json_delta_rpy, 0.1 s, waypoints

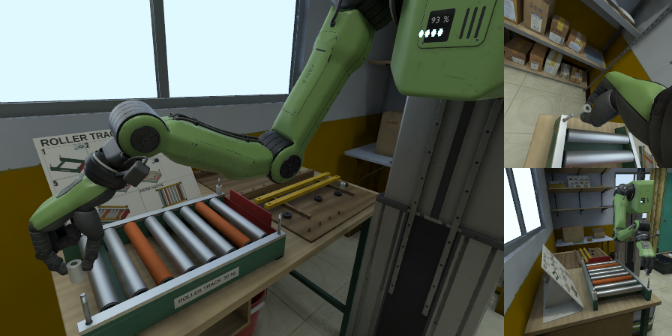R 581 -257 170, 0 0 -100, 95 -31 0, 5, tips 15 33 124, 15 61 125, 7 45 63, -10 43 56. Base. Camera 580 145 445, -59 -73 -34, -79 62 4

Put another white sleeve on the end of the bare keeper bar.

{"arm": {"position": {"x": -1.5, "y": 13.9, "z": 0.8}, "rotation": {"roll": 0.0, "pitch": 0.0, "yaw": 1.5}, "grip": 0.00, "thumb": {"thumb_x": 1.0, "thumb_y": 10.1, "thumb_z": -2.8}, "index": {"index_x": 1.3, "index_y": -10.3, "index_z": -3.1}, "middle": {"middle_x": -0.1, "middle_y": -0.8, "middle_z": 0.8}, "ring": {"ring_x": 0.0, "ring_y": 0.0, "ring_z": -0.1}}}
